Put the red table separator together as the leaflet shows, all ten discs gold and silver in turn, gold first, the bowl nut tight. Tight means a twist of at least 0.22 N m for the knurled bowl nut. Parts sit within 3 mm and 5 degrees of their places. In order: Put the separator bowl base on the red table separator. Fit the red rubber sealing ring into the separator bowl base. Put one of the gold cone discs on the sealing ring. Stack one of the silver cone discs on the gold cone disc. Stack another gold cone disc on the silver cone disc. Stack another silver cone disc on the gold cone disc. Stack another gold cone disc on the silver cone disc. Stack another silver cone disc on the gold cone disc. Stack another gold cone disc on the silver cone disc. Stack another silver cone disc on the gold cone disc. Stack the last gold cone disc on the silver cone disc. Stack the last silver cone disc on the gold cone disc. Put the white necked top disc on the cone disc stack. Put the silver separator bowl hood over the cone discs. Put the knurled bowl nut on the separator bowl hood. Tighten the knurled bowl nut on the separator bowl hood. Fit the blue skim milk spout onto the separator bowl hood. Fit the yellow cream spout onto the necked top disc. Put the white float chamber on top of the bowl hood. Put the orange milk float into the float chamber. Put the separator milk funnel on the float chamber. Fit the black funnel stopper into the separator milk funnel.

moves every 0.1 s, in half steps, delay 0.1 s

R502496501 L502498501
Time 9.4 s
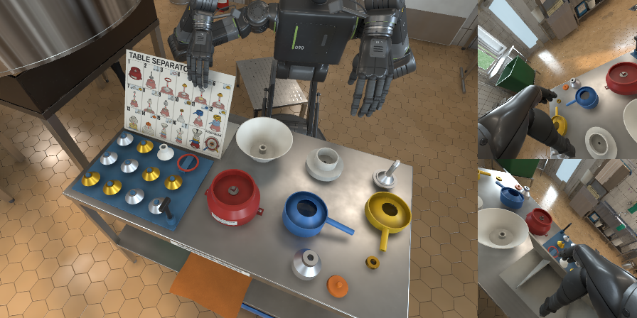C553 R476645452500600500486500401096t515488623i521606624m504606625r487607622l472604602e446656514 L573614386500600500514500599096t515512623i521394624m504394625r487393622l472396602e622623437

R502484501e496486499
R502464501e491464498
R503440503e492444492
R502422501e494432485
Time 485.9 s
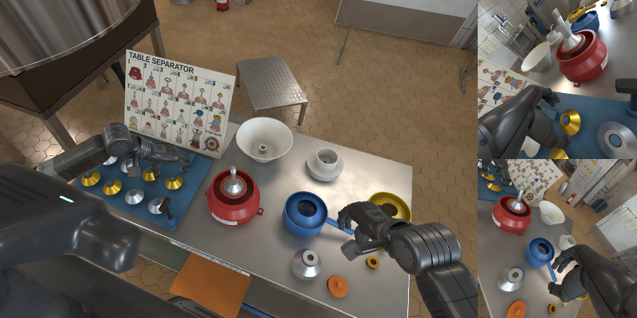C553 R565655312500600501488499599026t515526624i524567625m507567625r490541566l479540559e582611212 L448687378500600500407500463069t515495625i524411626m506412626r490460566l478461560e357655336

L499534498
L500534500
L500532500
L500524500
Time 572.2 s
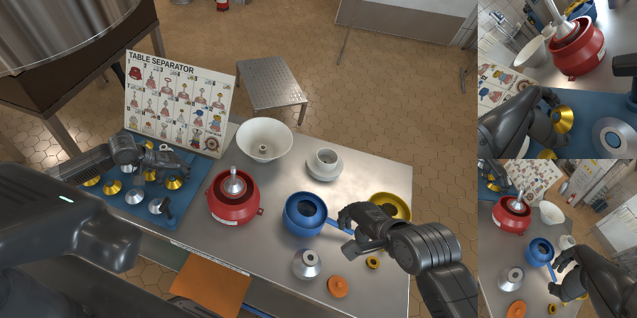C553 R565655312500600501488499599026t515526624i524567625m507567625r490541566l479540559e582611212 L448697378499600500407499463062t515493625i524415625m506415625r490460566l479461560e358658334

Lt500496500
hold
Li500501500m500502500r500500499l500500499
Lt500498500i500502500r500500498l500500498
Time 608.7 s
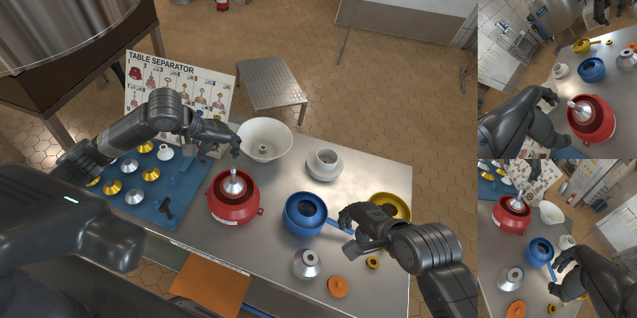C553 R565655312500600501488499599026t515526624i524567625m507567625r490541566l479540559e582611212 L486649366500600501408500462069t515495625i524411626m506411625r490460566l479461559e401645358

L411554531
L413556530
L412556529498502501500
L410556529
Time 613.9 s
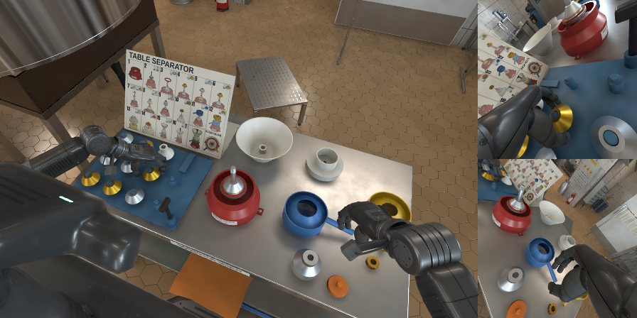C553 R565655312500600501488499599026t515526624i524567625m507567625r490541566l479540559e582611212 L427697386500600500407500463056t515490625i524418626m506419626r490459563l479461557e346650329

L500496500i500501500l500499499
L500476500t500497500r500500499
L504452498
L525436492
L551432483i500502500
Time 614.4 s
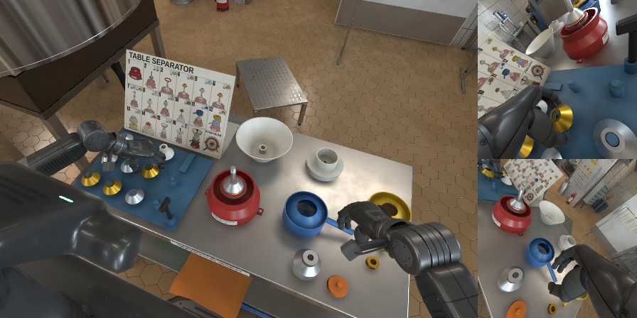C553 R565655312500600501488499599026t515526624i524567625m507567625r490541566l479540559e582611212 L428691386500600500407500463056t515490625i524418626m506420626r490459562l478460556e345649329

L570436475
L580440473m500502499
L583442471
L583442471
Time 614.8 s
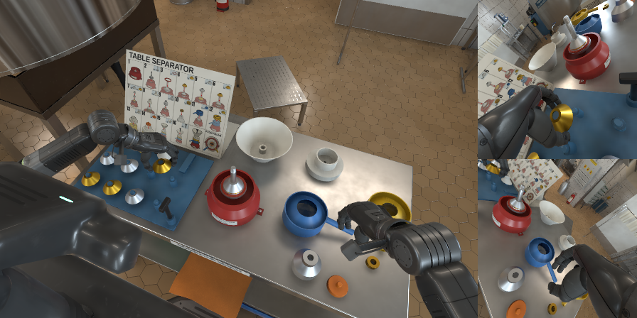C553 R565655312500600501488499599026t515526624i524567625m507567625r490541566l479540559e582611212 L441679381500600500407500463056t515490625i524419626m506420626r490459562l478460556e353650336

L583440471
L583440471
L583442471
L583442471
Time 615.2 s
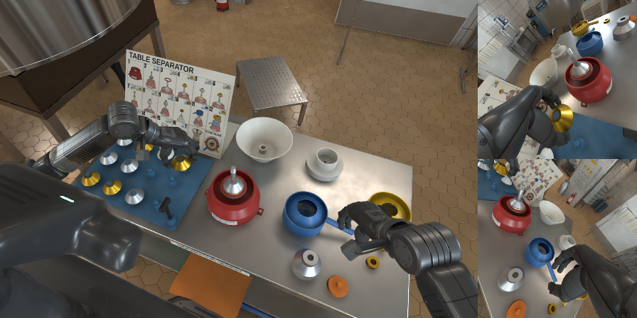C553 R565655312500600501488500599026t515526624i524567625m507567625r490541566l479540559e582611212 L461665374500600500407500463055t515490625i524419626m506420625r490459562l478460556e369652346

L583442471
L581442472
L583446469
L587454470
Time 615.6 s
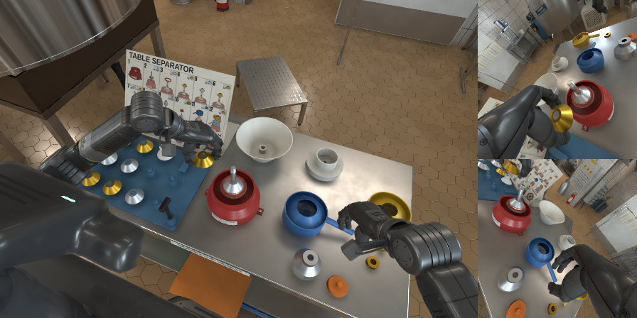C553 R565655312500600500488500599026t515526624i524567625m507567625r490541566l479540559e582611212 L477655369500600500407500463055t515490625i524419626m506420625r490459562l478460556e389649355

L585480470
L575508472
L547530482
L518536492
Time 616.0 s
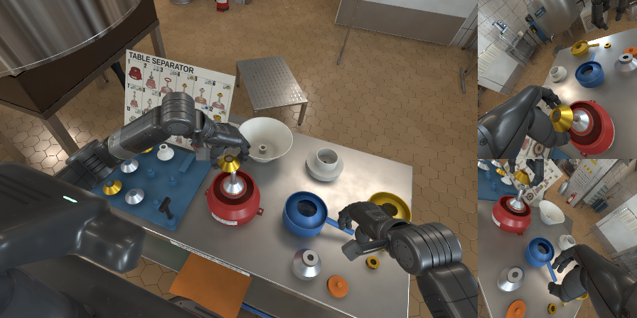C553 R565655312500600501488500599026t515526624i524567625m507567625r490541566l479540559e582611212 L495651362500600500407499463055t515490625i524419626m506420625r490459562l478460556e407645358

L501526497
hold
hold
hold
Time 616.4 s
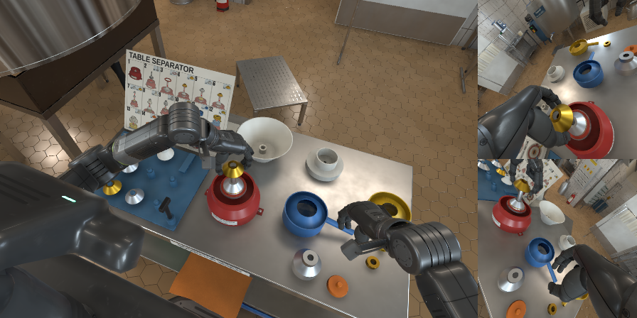C553 R565655313500600501488500599026t515526624i524567625m507567625r490541566l479540559e582611212 L498656361500600500407500463055t515490625i524419626m506420625r490459562l478460556e408648356

hold
hold
L496498500
hold
hold
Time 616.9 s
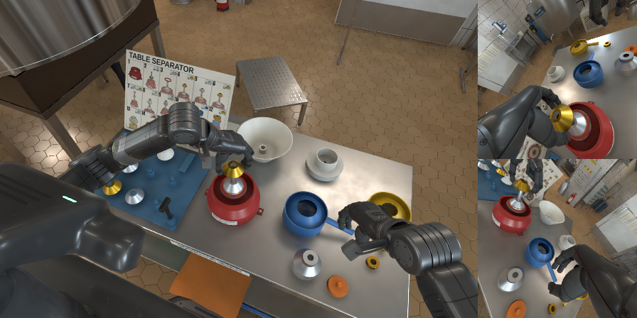C553 R565655312500600501488499599026t515526624i524567625m507567625r490541566l479540559e582611212 L498656361500600500407500463055t515490625i524419626m506420625r490459562l478460556e408648356

hold
L498502501497500499500
L496506502493500499500
L496512502
L498516501
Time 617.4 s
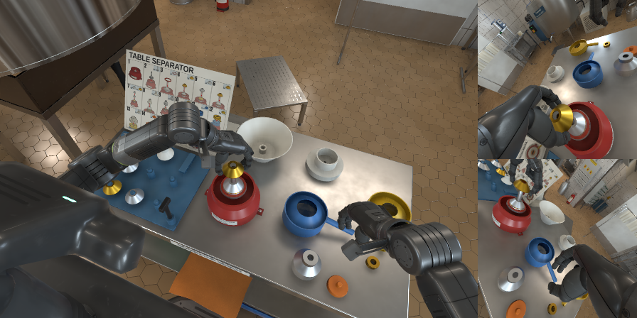C553 R565655312500600501488499599026t515526624i524567625m507567625r490541566l479540559e582611212 L498657361500600499407500463055t515490625i524419626m506420625r490459562l478460556e408649356

L497516499
L497518499
L497530499
L497542499
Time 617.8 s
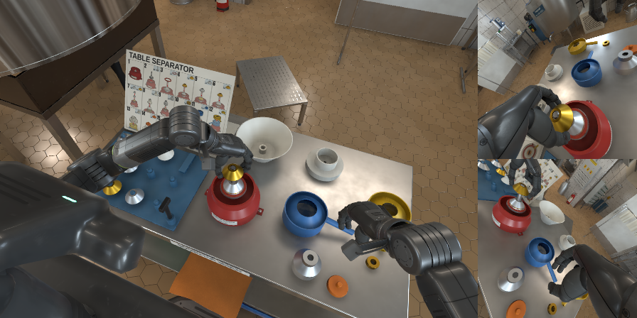C553 R565655312500600501488499599026t515526624i524567625m507567625r490541566l479540559e582611212 L498661361501600497407499463055t515490625i524419626m506420625r490459562l478460556e407651355

L498550501
L497552499
L497542499
L497528499
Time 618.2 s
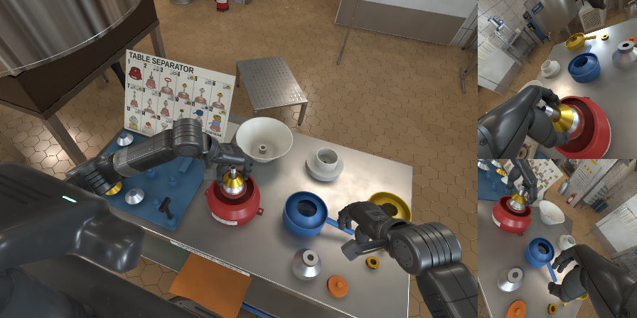C553 R565655312500600501488499599026t515526624i524567625m507567625r490541566l479540559e582611212 L498671361500600497407499463055t515490625i524419626m506420625r490459562l478460556e404656352

hold
L496502500
hold
L497498499
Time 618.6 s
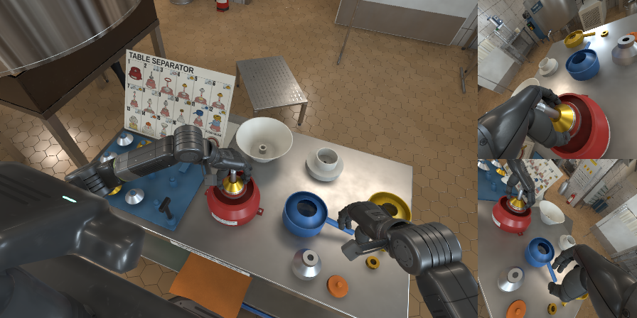C553 R565655312500600501488499599026t515526624i524567625m507567625r490541566l479540559e582611212 L498675361501600497407499463055t515490625i524419626m506420625r490459562l478460556e403658351

Lt500498500i500501500
Lt500499500i500501500m500501500
Lt500501500i500499500m500499500
Lt500502500i500498500m500498500
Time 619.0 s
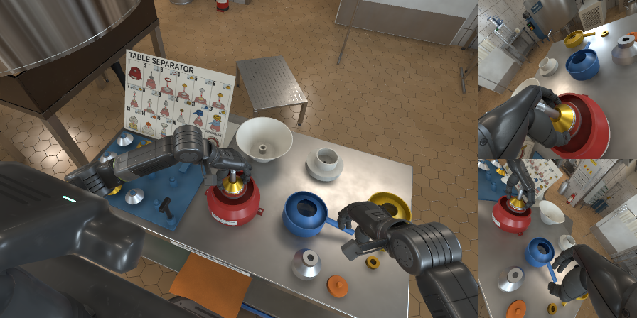C553 R565655312500600501488499599026t515526624i524567625m507567625r490541566l479540559e582611212 L498675361501600497407499463056t515490625i524419626m506420625r490459562l478460556e403658351

Lt500502500i500498500m500498500
Lt500503500i500497500m500497500
Lt500505500i500494500m500494500r500500501l500500501
Lt500503500m500494500r500500502l500500502
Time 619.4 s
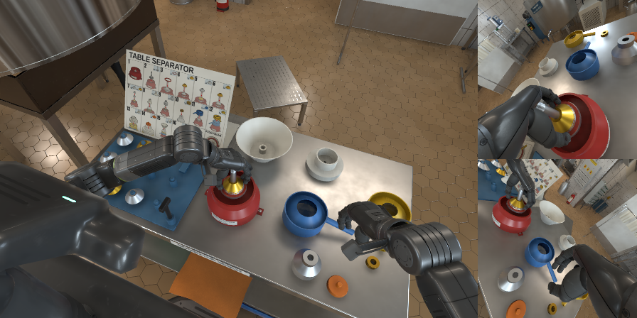C553 R565655312500600501488499599026t515526624i524567625m507567625r490541566l479540559e582611212 L498675361501600497407499463060t515492625i524416626m506417625r490459562l478460556e403658351

hold
Lr500500502
L498494501l501500501
L498474501r500501501
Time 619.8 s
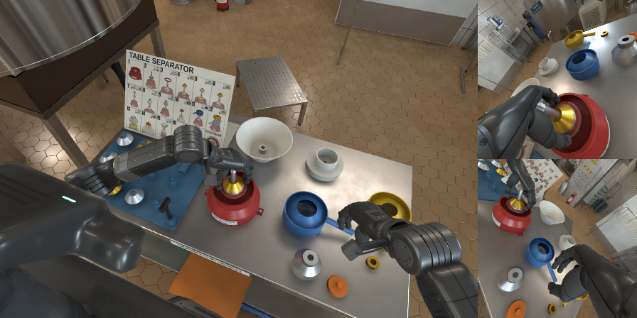C553 R565655312500600501488499599026t515526624i524567625m507567625r490541566l479540559e582611212 L498675361501600497407499463069t515495625i524411626m506411625r490459565l478460558e403658351

L498450501r500501501l500501501
L499426498l500501501
L497412499
L487406499
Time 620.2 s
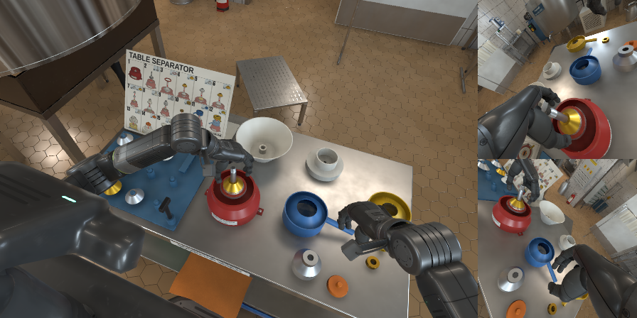C553 R565655312500600501488499599026t515526624i524567625m507567625r490541566l479540559e582611212 L498666361501600497407500463069t515495625i524411626m506411625r490460566l478461559e405654353

L472410501
L437442501
L405478501
L390514503501500502500
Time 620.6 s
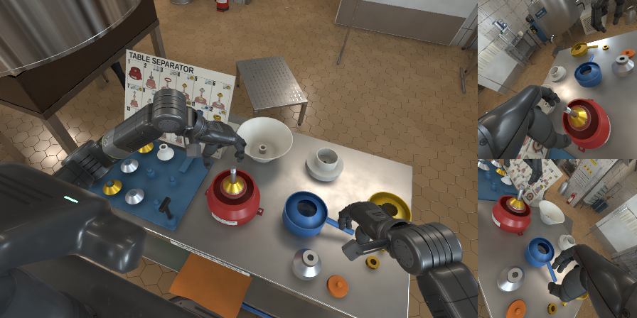C553 R565655312500600501488499599026t515526624i524567625m507567625r490541566l479540559e582611212 L489648362501600497407500463069t515495625i524411626m506411625r490460566l479461560e404646358

L395538503
L401552503500500500500
L403556502500500500500
L403558502503500501500
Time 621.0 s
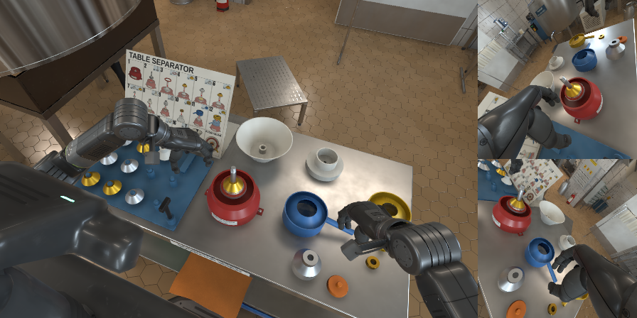C553 R565655312500600501488499599026t515526624i524567625m507567625r490541566l479540559e582611212 L467657363501600498407500463069t515495625i524411626m506411625r490460566l479461560e382651352

L403558502
L403556502
L401558503
L403558502e390448425
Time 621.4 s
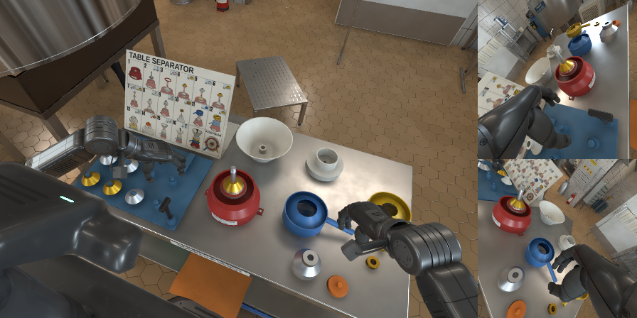C553 R565655312500600501488499599026t515526624i524567625m507567625r490541566l479540559e582611212 L449668363500600499407500463069t515495625i524411626m506411625r490460566l479461560e357651339

L406558503501500502500
L406556503
L412552503
L432540503
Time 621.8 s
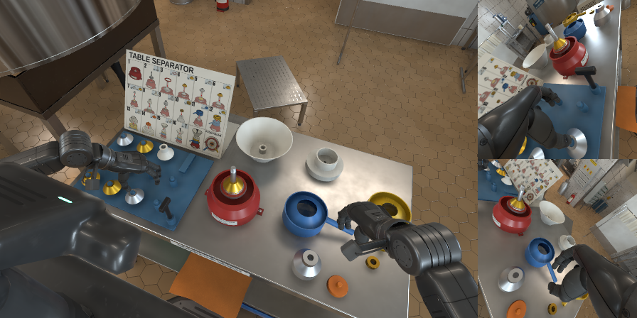C553 R565655312500600501488499599026t515526624i524567625m507567625r490541566l479540559e582611212 L429680364500600499407500463069t515495625i524411626m506411625r490460566l479461560e336637324

L453528502
L477514503
L492504501
L500500500501500502500
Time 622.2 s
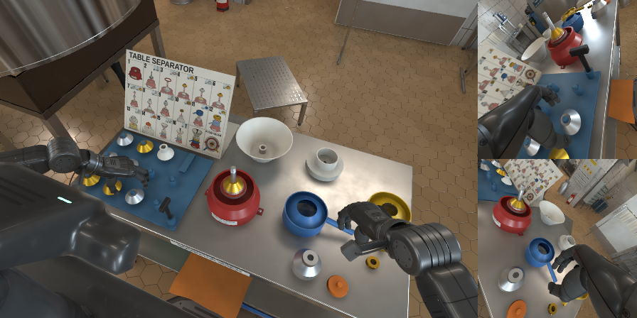C553 R565655312500600501488499599026t515526624i524567625m507567625r490541566l479540559e582611212 L418687364500600499407500463069t515495625i524411626m506411625r490460566l479461560e329622320

hold
hold
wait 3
L503500501
hold
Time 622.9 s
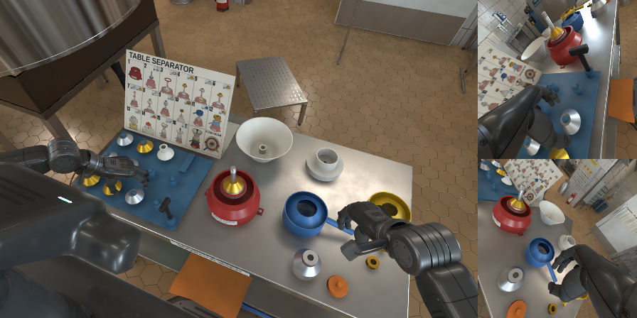C553 R565655312500600501488499599026t515526624i524567625m507567625r490541566l479540559e582611212 L418687364499600500407499463069t515495625i524411626m506411625r490460566l479461560e329622320

hold
L500500500
hold
L500506500499500498500
L500520500
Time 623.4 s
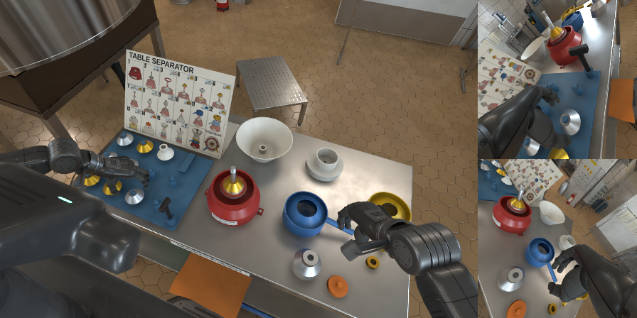C553 R565655312500600501488499599026t515526624i524567625m507567625r490541566l479540559e582611212 L418687364499600500407499463069t515495625i524411626m506411625r490460566l479461560e329623320

L500532500
L498536501
L498534501502498499500
L500530500
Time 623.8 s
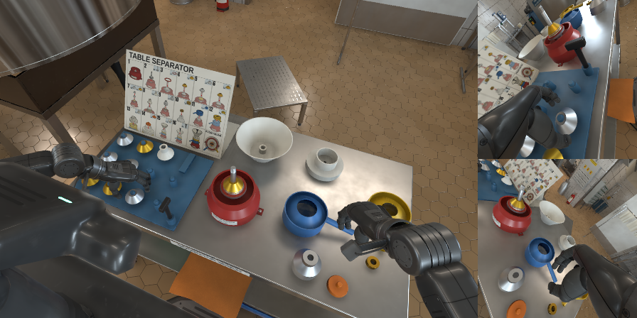C553 R565655312500600501488499599026t515526624i524567625m507567625r490541566l479540559e582611212 L418692364500600500407500463069t515495625i524411626m506411625r490460566l479461560e330627319

L500520500
L500510500
hold
hold
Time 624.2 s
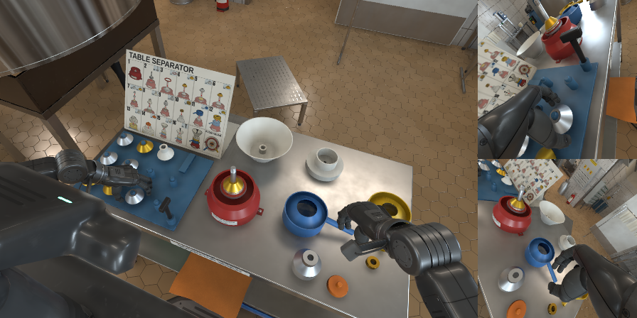C553 R565655312500600501488499599026t515526624i524567625m507567625r490541566l479540559e582611212 L418697364500600500407500462069t515495625i524411626m506411625r490460566l479461560e330630318

hold
L499496503t500497499i499503499m500505500
hold
Lt500496500i500504500m500505500
Li500501500m500501500
